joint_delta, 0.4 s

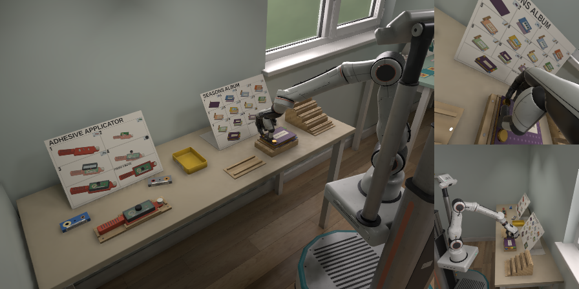R joints -40 7 116 -50 38 56, 531 316 56, -1 -1 -100, 100 8 -1, 10, tips 24 43 155, 25 86 157, 9 62 105, -14 57 94, -30 55 84. Torso joints 378. Base. Camera -726 952 924, 80 -24 -54, -32 -95 -4

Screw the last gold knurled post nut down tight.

R504493510501479506495t500504498i500496497m500500496r500500496l500501497 B500500500
